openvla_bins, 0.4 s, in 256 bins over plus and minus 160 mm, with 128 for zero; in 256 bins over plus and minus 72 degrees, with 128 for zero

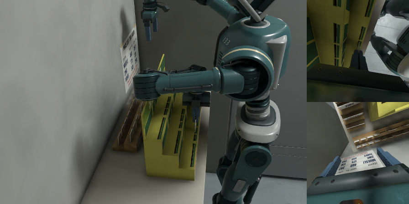R -7 -339 1533, 6 83 55, -27 55 -79, 110. L 179 72 1312, 4 88 47, 98 6 -18, 2. Base. Camera 922, -6 -83 -56

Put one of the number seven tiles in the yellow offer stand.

128 128 128 128 128 128 255 128 132 132 128 128 128 0 128 128 128
